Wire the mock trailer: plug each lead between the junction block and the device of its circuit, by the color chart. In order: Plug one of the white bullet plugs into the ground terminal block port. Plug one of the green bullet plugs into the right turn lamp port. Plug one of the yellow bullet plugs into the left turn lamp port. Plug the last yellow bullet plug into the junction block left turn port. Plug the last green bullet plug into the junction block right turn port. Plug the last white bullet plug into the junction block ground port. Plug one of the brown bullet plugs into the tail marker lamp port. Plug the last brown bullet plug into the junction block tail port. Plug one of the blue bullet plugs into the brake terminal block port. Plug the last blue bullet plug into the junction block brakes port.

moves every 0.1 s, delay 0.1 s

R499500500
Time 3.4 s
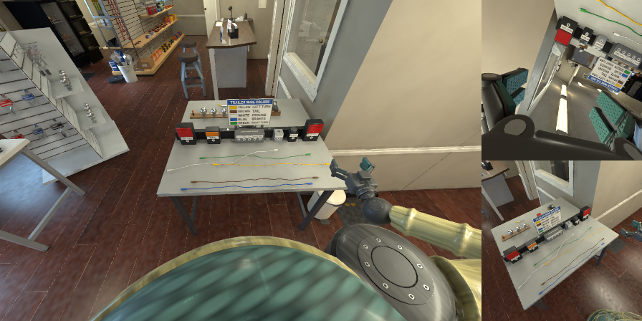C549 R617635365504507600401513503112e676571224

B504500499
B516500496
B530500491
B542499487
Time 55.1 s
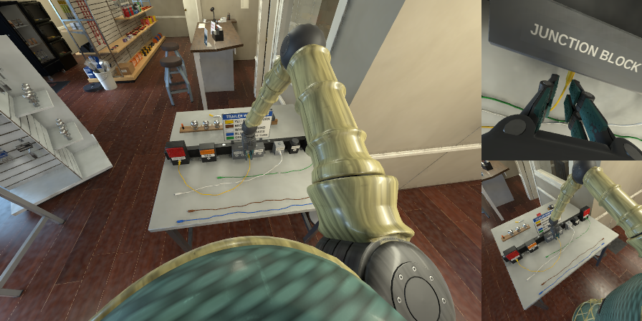C549 R513696433500600500598500520022e543535378

R478496483500476500513
R478497483500475500500
R477497482499475500506
R477497482499476499500
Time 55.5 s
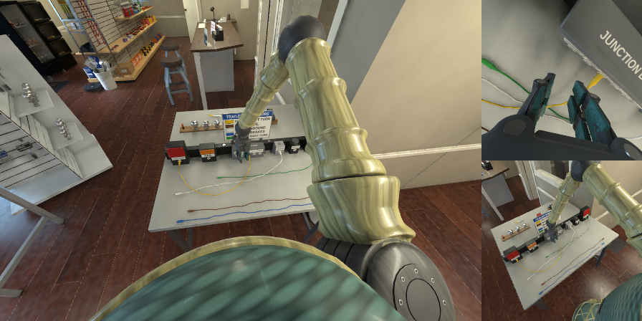C549 R503693425500600501584500554035e541531376

R477498482500475500506
R477498483500475500500
R477498482500476500507
R477500482500476500500e495502500
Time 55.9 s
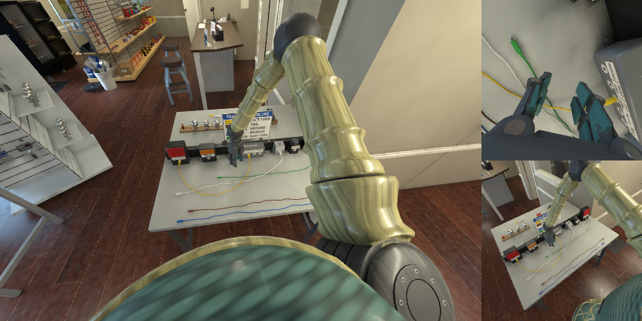C549 R493692418500600500557500582047e537530376

R477502483500475500506
R478504483499475500500
R478506483499476500500
R480509485500478500500
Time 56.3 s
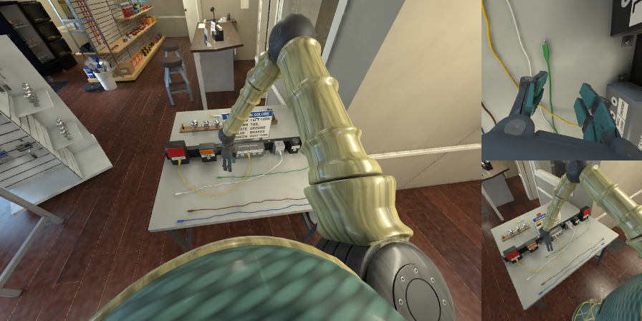C549 R483693410500600500522500597060e534531376

R482509486500480500500
R486509488500487500500
R489507492500494500500
R494504495
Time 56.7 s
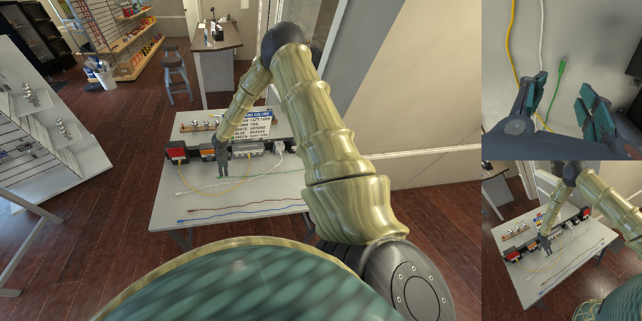C549 R475697404500600500494500600060e529534376

hold
R500500500500500501500
hold
R500501500500500500468
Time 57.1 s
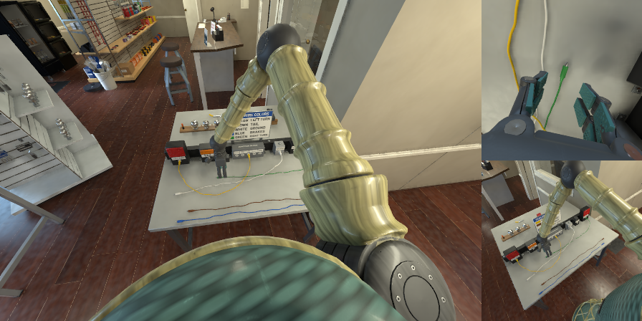C549 R474698403500600500492500600060e527535377

R500508499
R499516499500499500500
R499522499
R499522499e493518504
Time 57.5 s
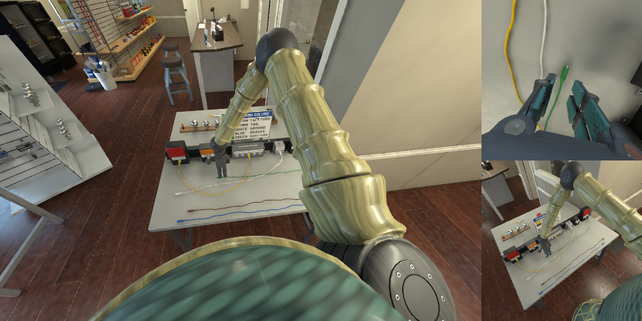C549 R474702403500600500491500600028e526538377

R499518498e494515503
R499512499e495510502
R500506500
hold
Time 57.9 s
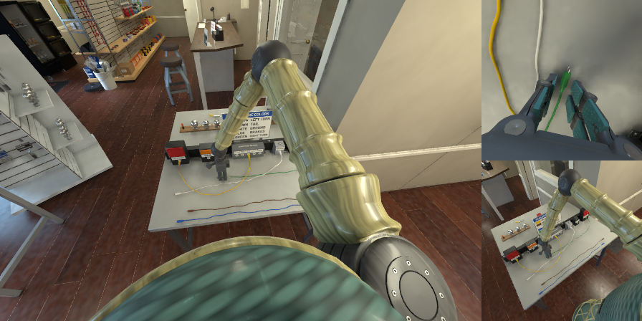C549 R473710402500600500491500600028e523544379

hold
R500502500500500500472
hold
hold
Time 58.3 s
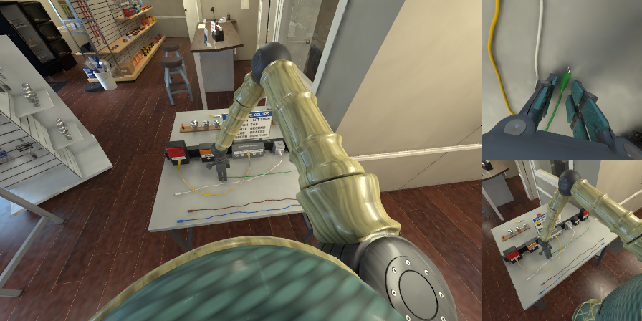C549 R473710403500600499491501600028e524545379

R500501499
hold
hold
R500492499500502499500
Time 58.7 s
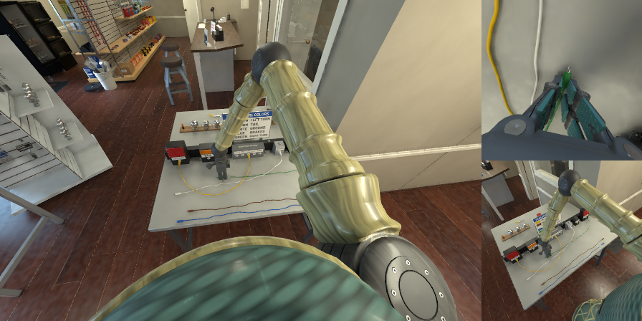C549 R474710403499600500491500600011e524545379

R500483499500505499500
R501476500500512500500
R504475501500519500500
R510476503500523500500
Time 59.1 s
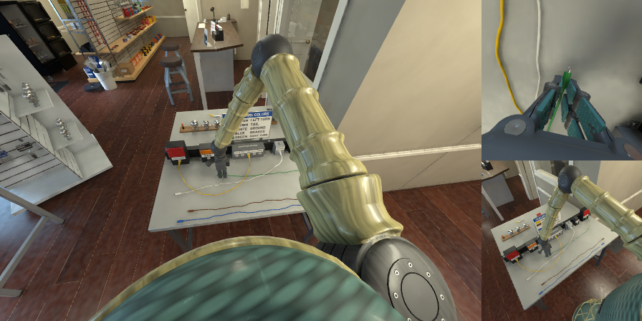C549 R474704402500600500501500600011e524539377

R516479505500524500500
R521485506500524500500
R525491507500524500500e512489498
R526495508500525500500
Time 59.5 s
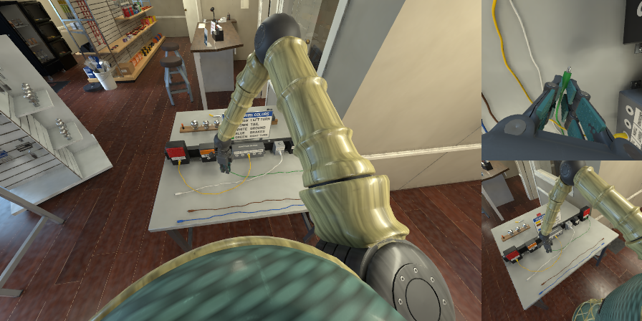C549 R480695404500600500536500593011e525529374

R526498508500524500500
R527499508500524500500
R526499507500524500500
R526499509500524499500
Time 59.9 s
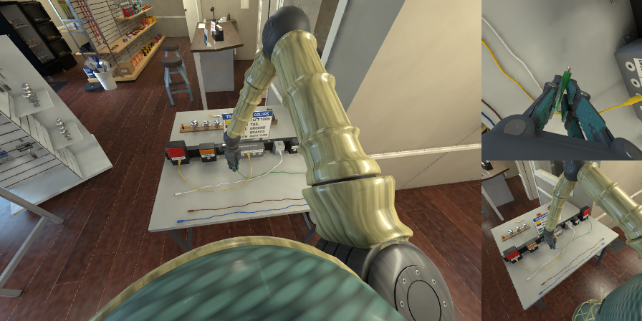C549 R492694408500600500568500573011e530526373

R526500511500524499500
R523501514500524500500
R521502516500524500500
R518503517500522500500
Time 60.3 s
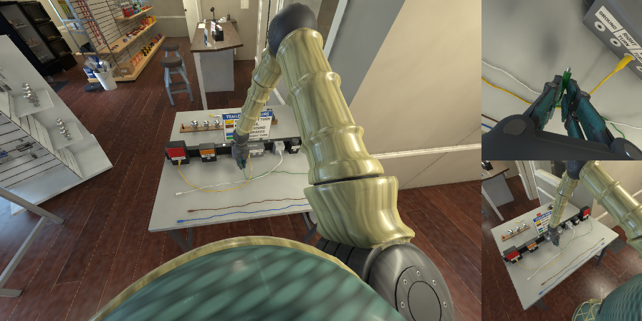C549 R503694413500600500590500543011e534526374

R514503518501520500500
R509503516501514500500
R506502512500506500500
R503501506500502500500
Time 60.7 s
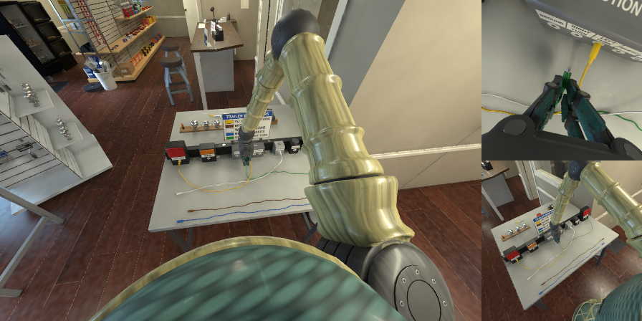C549 R510695421500600500599500515011e536529375

hold
hold
hold
hold
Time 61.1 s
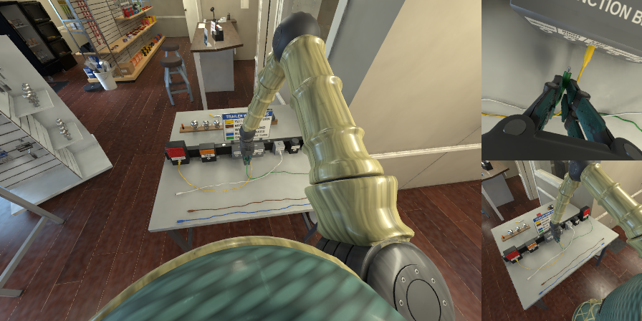C549 R511696422500600500599500513011e537530376

R500500500
R498504504
R493511510
R490514515
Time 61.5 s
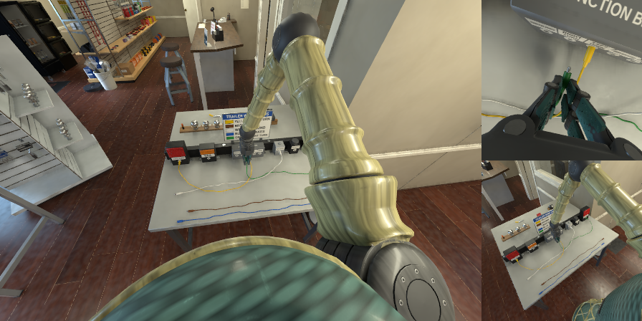C549 R510697423500600500599500514011e537531376

R490512516e499518506
R493507514
R497502510
R498500508
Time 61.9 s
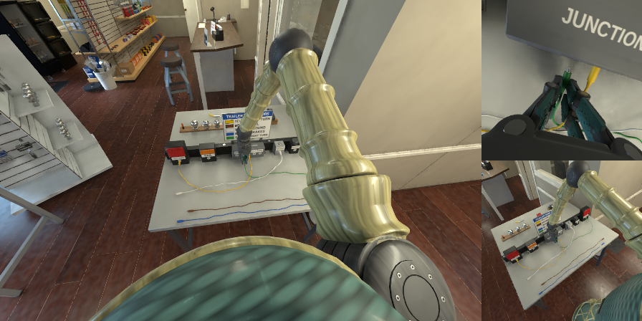C549 R507702430500600500599500514011e536538378

R498499508
R499499508
R499499508
R498499511
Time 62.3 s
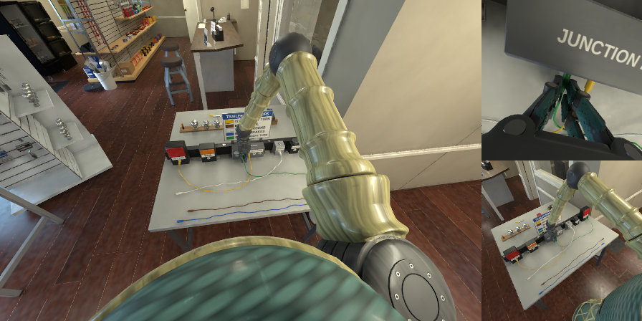C549 R506702433500600499599500513011e536540380

R498499512
R498499512
R498500510
hold
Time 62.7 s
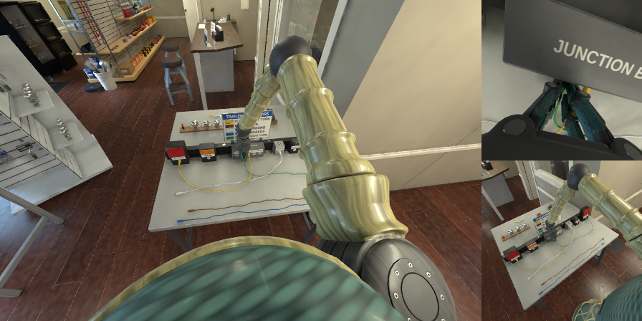C549 R506702435500600498599500513011e537542380

hold
R499499503
R499499499
R500499498
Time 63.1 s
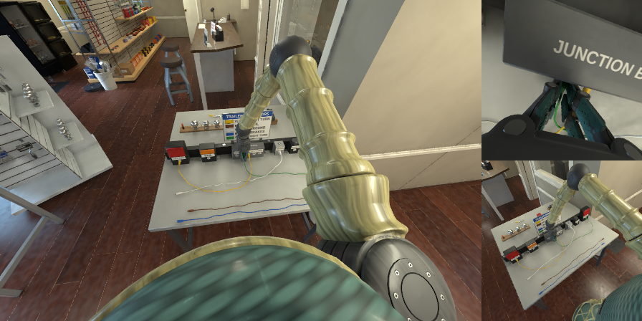C549 R506702435500600499599500513011e537541380

hold
hold
hold
hold
R499499499500500500511
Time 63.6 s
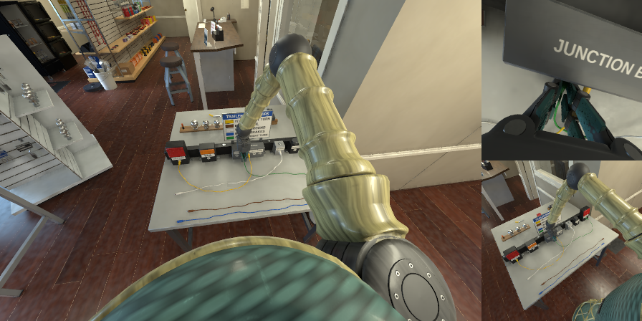C549 R506702435500600500599500513011e536541379

R499500500
R500500500
hold
hold
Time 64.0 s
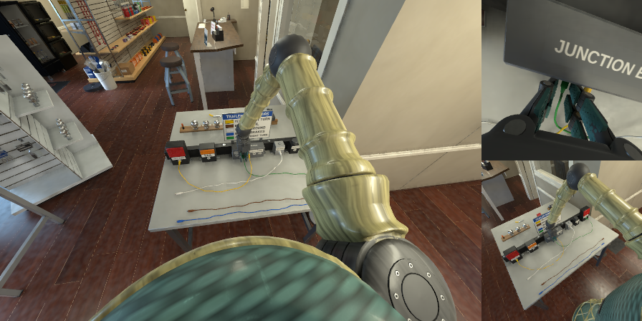C549 R506702435500600500599500513022e536541380

R497489496
R491479491501498500505
R479479483501490500500
R466486475500482499516
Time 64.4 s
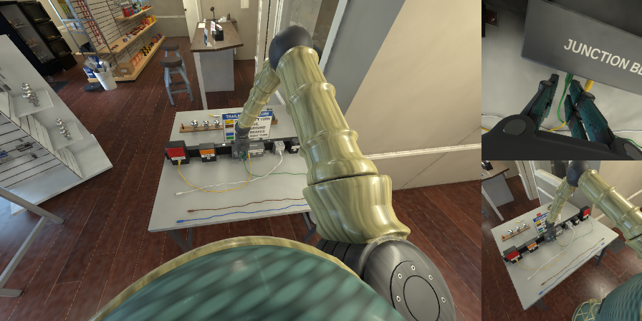C549 R503696432500600501599500516027e535536378

R458493472499477499500
R456498472499475500513e481495495
R456498472500475500500e480497495
R457498471500475500511
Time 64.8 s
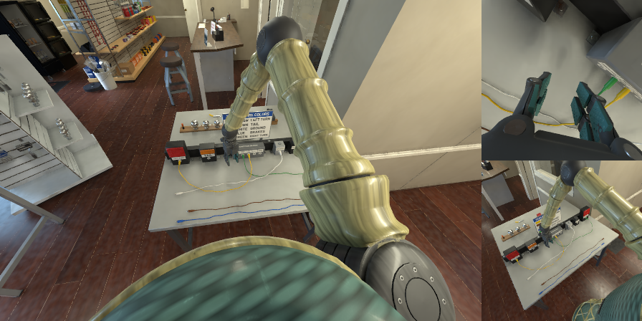C549 R485694420500600500587500550051e527531375

R456498470500475500500
R455498470499475500500
R455498471499475500500
R457498472500476500500
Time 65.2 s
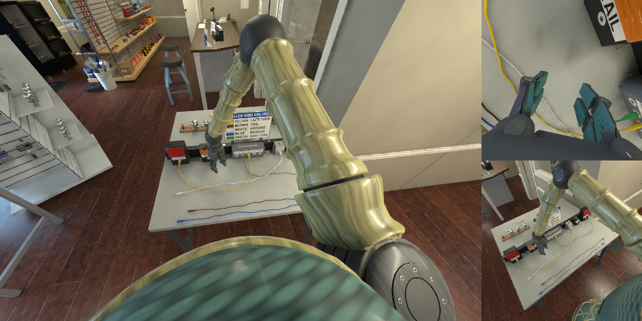C549 R466693407500600500561500579060e516530372

R456498471500476500500
R455498470500475500500e479504494
R455499471500475500500e481506495
R457499471499475500500e480507494
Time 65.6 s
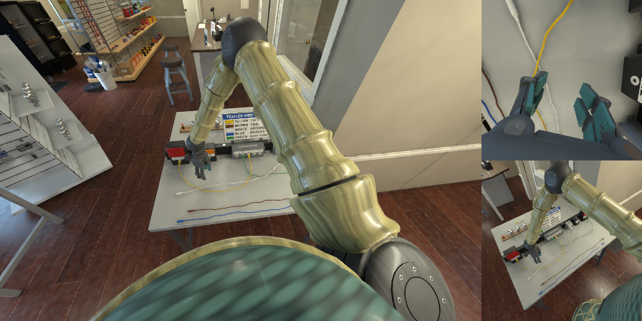C549 R446692394501600501527499596060e504531368

R457501471499475500500e478509493
R457503472500476501500e478511494
R459509474500478501500
R466514477500480500500
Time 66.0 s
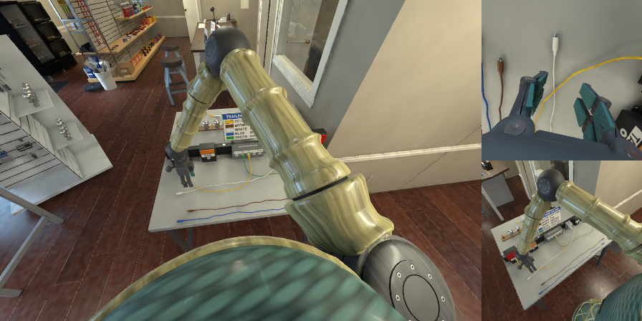C549 R427693382500600500489500599060e494535365

R475513483500486500500
R484510489500494501500
R493504495500498501500
R499501498
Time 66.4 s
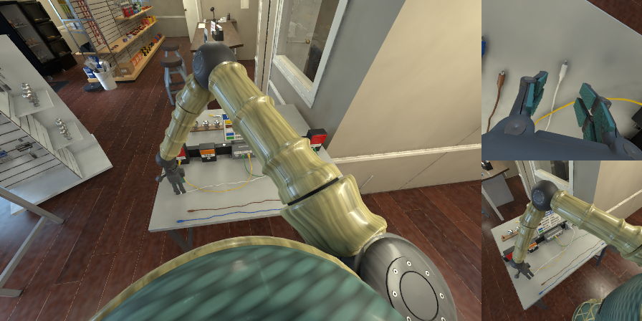C549 R417698375500600500472500596060e486541363

R500500500
hold
R500501500500500500468
R500508499
